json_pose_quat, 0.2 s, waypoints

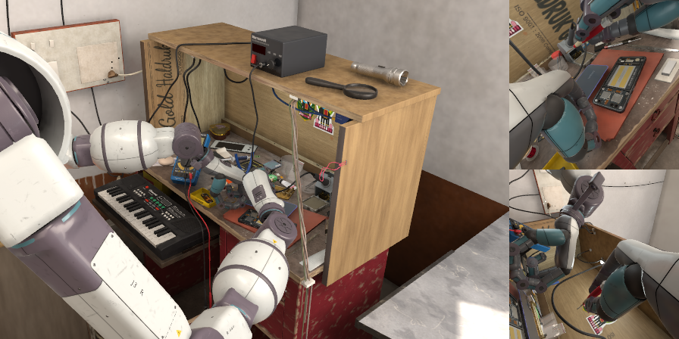R 765 53 893, 81 50 -31, -12 65 75, 0, tips 21 43 153, 24 70 155, 9 56 79. L 717 147 774, -3 -12 -99, -93 37 -1, 0, tips 24 -49 133, 28 -66 135, 9 -55 83. Base. Camera -74 -853 1592, 58 66 -47, 76 -65 3
{"right": {"position": [0.765, 0.053, 0.893], "rotation": [0.438, 0.140, 0.796, 0.394], "gripper": 0.000, "thumb": [0.021, 0.043, 0.153], "index": [0.024, 0.070, 0.155], "middle": [0.009, 0.056, 0.079]}, "left": {"position": [0.717, 0.147, 0.774], "rotation": [0.048, 0.561, -0.826, 0.040], "gripper": 0.000, "thumb": [0.024, -0.049, 0.133], "index": [0.028, -0.066, 0.135], "middle": [0.009, -0.055, 0.083]}, "base": [0.000, 0.000, 0.000]}

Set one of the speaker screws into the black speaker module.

{"right": {"position": [0.741, 0.028, 0.896], "rotation": [0.399, 0.163, 0.792, 0.431], "thumb": [0.023, 0.053, 0.150], "index": [0.025, 0.061, 0.152]}, "left": {"position": [0.717, 0.147, 0.777], "thumb": [0.025, -0.051, 0.132], "index": [0.028, -0.064, 0.135], "middle": [0.009, -0.055, 0.084]}}
